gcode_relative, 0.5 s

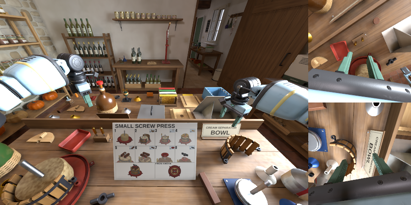R 585 -410 233, 0 -1 -100, 95 32 -1, 68. L 626 355 322, 0 1 -100, -70 -72 -1, 40. Base. Camera 168 0 635, 83 0 -56, 0 -100 0

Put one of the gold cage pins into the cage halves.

T1 G91 G1 X-14.9 Y-64.5 Z-67.9 A0.2 B0.1 C-2.4 S67.9
